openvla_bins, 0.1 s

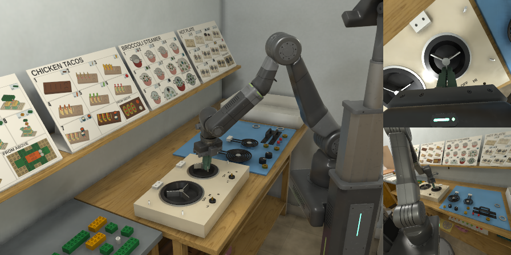R 61 159 1492, -5 86 50, 85 -23 48, 2. Base. Camera 830, -3 -92 -39

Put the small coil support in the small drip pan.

128 132 129 128 128 128 0 128 128 128
